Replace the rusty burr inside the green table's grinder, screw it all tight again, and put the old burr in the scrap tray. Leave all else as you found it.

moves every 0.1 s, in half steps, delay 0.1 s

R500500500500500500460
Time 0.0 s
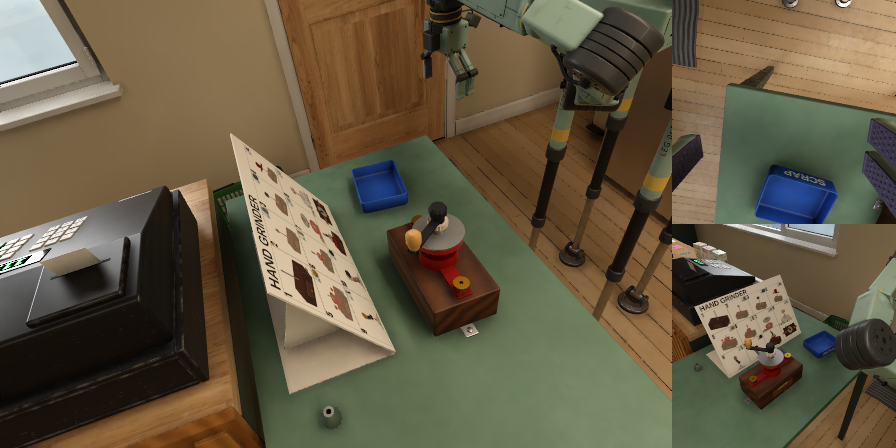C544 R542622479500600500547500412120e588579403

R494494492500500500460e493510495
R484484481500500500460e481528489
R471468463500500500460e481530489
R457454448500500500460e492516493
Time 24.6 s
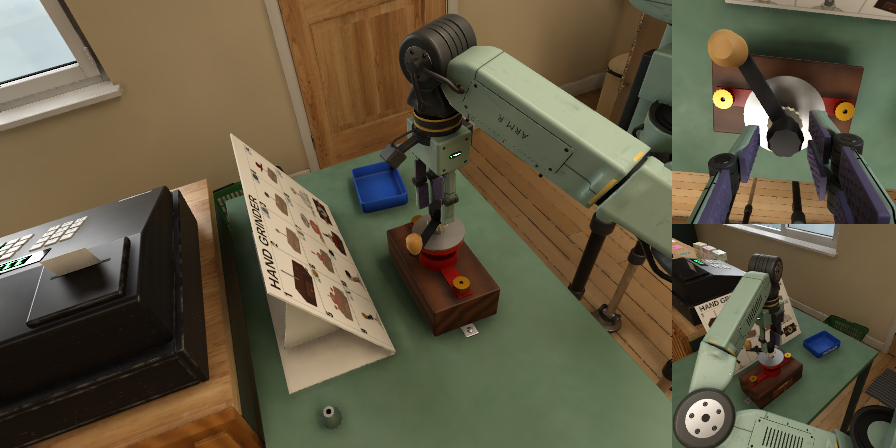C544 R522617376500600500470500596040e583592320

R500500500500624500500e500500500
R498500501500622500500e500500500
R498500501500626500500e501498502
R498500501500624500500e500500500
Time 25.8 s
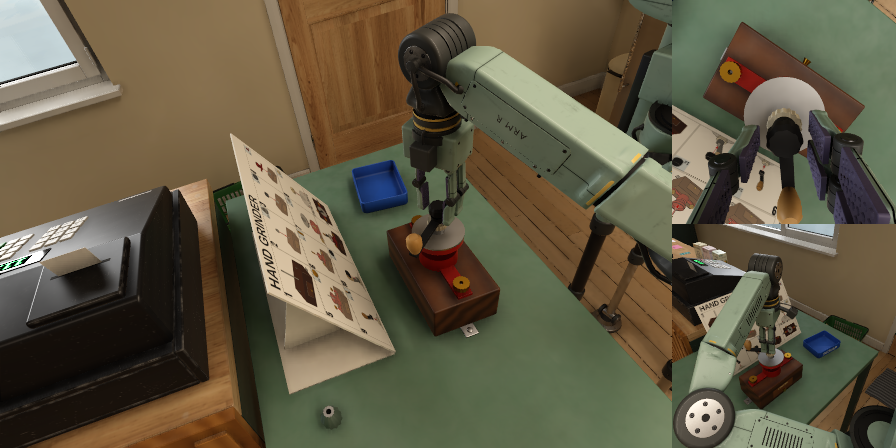C544 R521617377500600500569500428040e582593320

R500500500498622501500e507492501
R501500502500624500500e497504499
R500500500500616500500
R500500500500572500500
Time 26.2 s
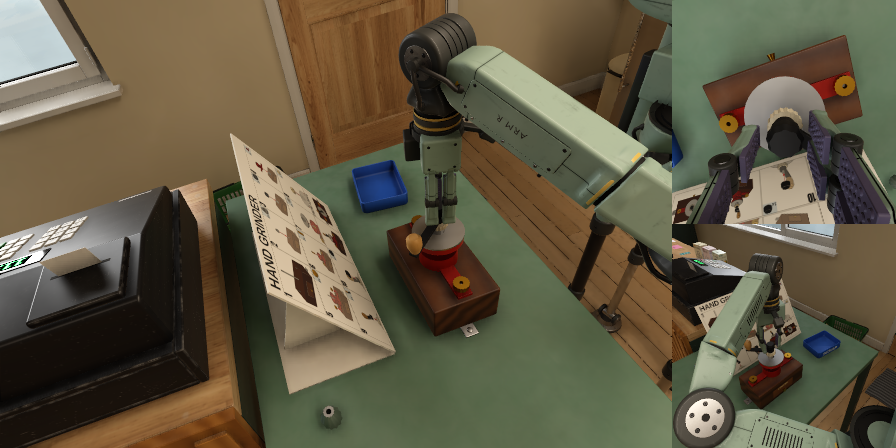C544 R522617377500600500487500401040e582593320

hold
R502500499500504500500
R500500500
hold
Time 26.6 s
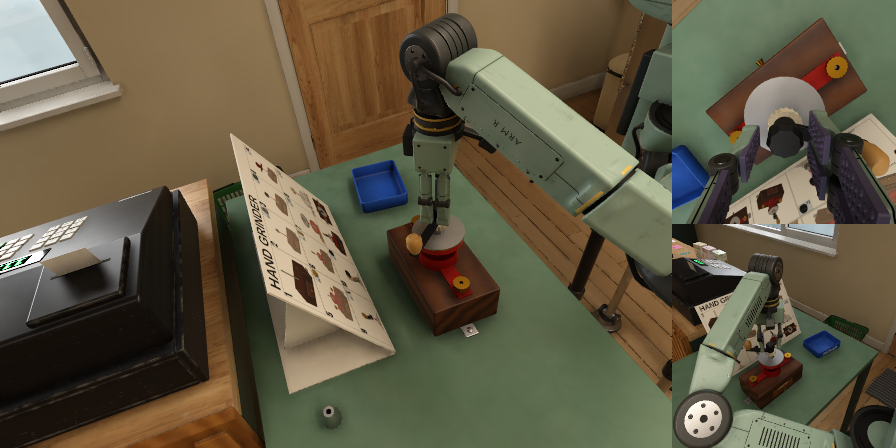C544 R522617376500600500466500406040e580597320

hold
hold
R500500500500500500460
hold
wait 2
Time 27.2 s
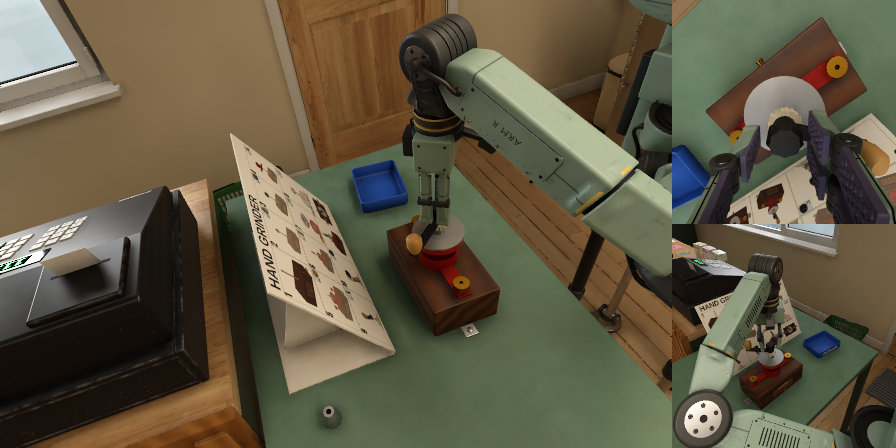C544 R522617376500600500466500406037e580597320

hold
hold
hold
hold
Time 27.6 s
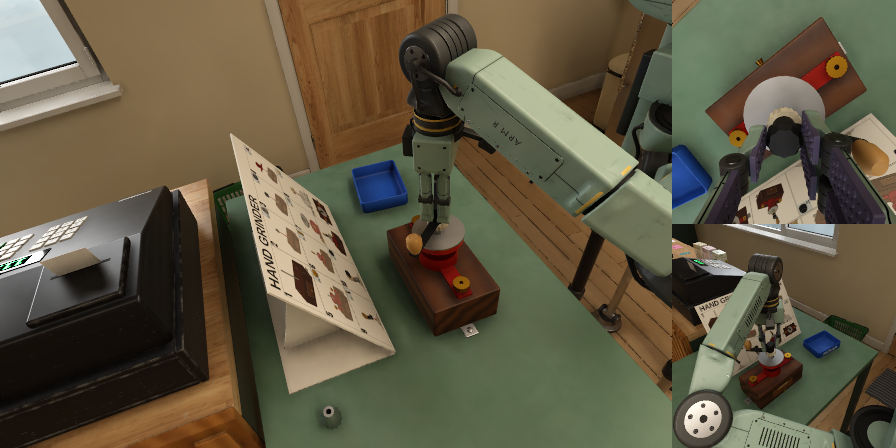C544 R522617376500600500466500406028e580597320

R500500500500484500500
R500498500500458500500
R500498500500426500500e527462505
R500498500500400500500
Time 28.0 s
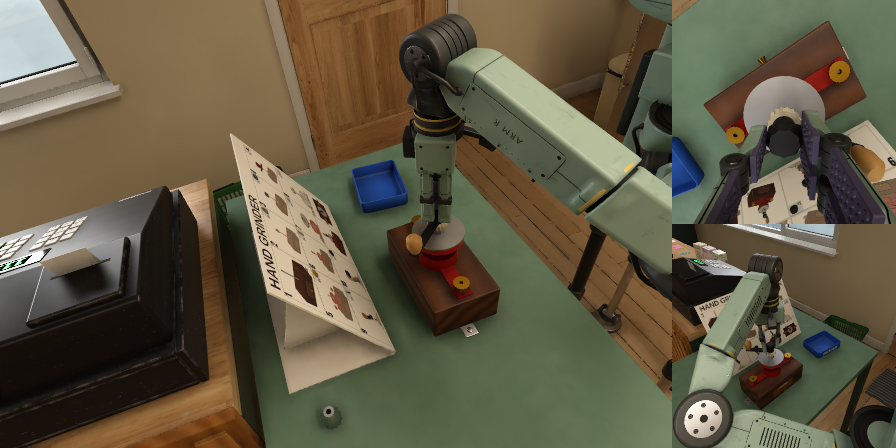C544 R522617376500600500479500402028e581595320

R500498500500380500500
R500498500500376500500e528458511
R500498500500376500500e518472509
R500496500502376499500e506490504
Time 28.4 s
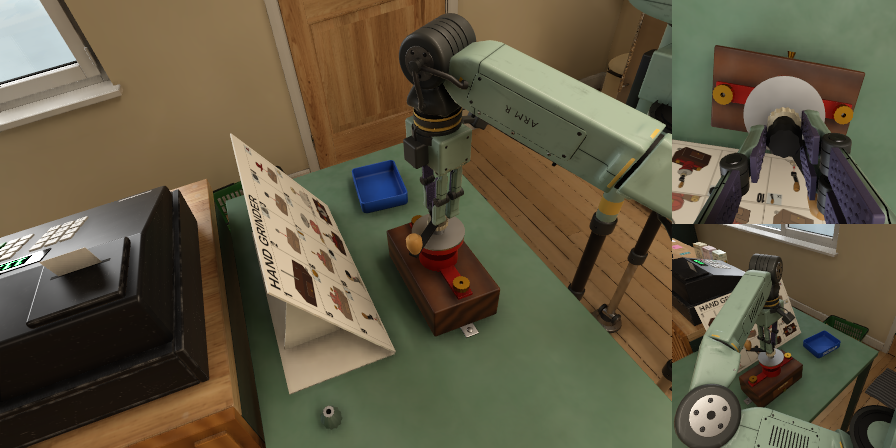C544 R521617376500600500556500417028e588585322

R500496500502374499500e500500500
R500496500500378500500e497502499
R500496500500376500500e504494503
R500496500500378500500e505494502
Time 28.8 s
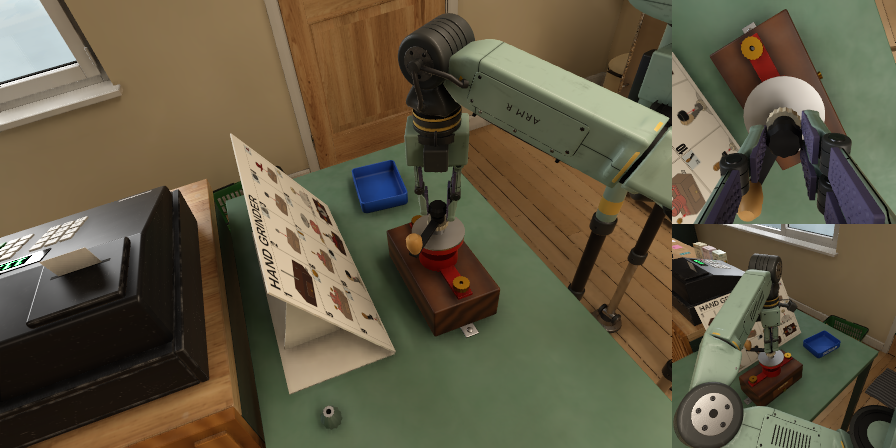C544 R521617376500600500600500492028e588584322

R500494500500378500500e501498502
R500494500500376500500e500500500
R502494499500374500500e499502498
R502494499500374500500e503494501
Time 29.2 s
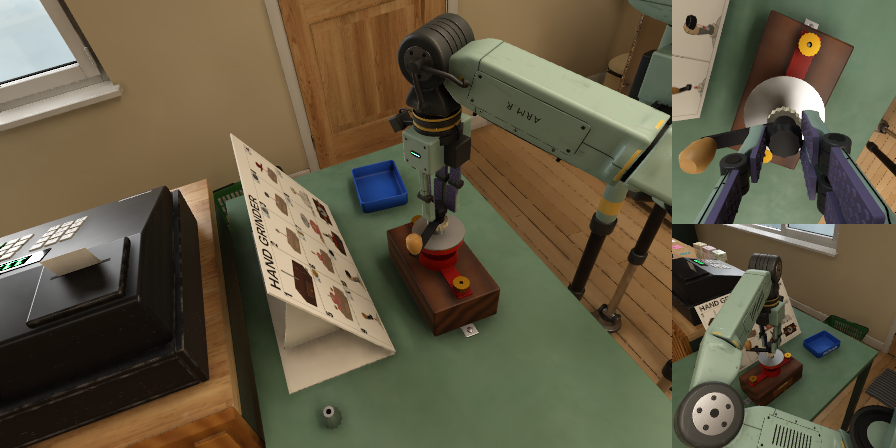C544 R521617376500600500570500571028e589584323

R502494499500378500500e504494503
R502494499500376500500e500500500
R502494499500388500500e495508498
R502494499500408500500e497504499
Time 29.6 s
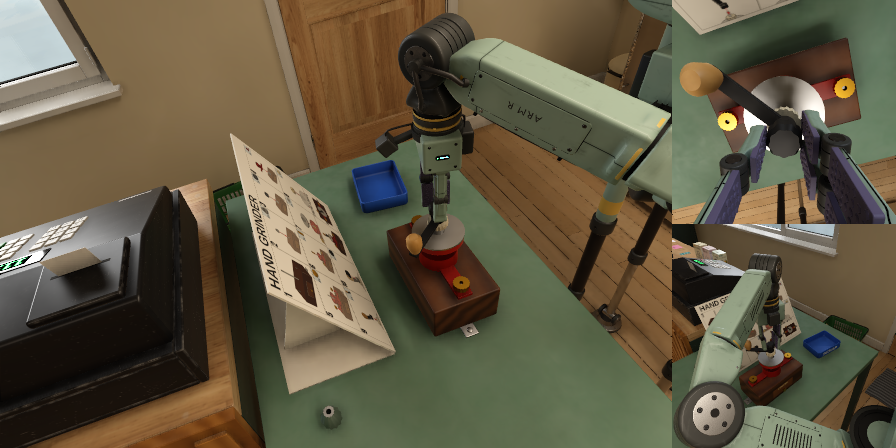C544 R521617376500600500487500599028e589583323

R500498500500438500500
R500502500500470500500
hold
hold
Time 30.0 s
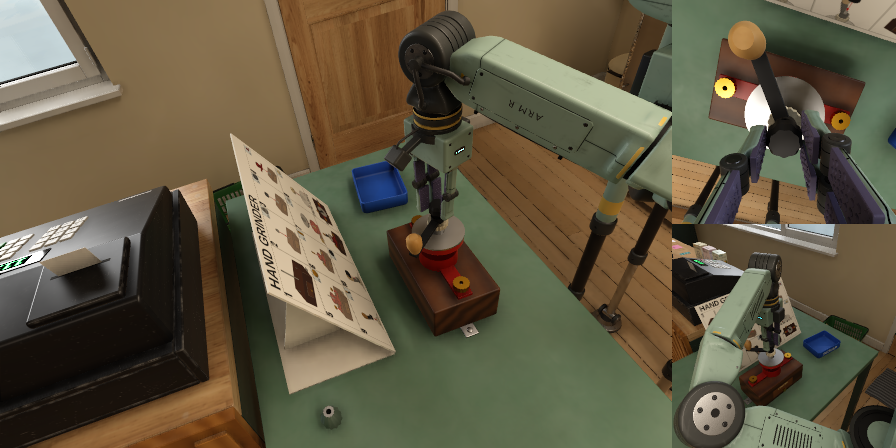C544 R522617376500600500444500583028e589583323

hold
R501486502500502500500
R504470507500506500500
R511464530500518500500
